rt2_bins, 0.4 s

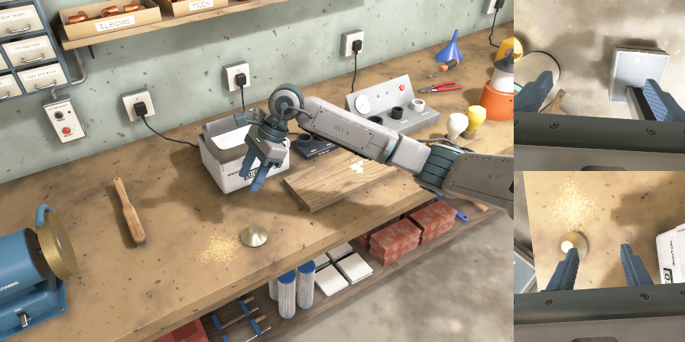R 600 -508 137, 37 33 -87, 67 -74 1, 50. L 451 378 308, 0 0 -100, 0 -100 0, 110. Camera 359 88 703, 26 -72 -64, -95 -29 -6

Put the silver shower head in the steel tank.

0 116 159 89 126 129 122 140 128 128 128 128 128 128 0
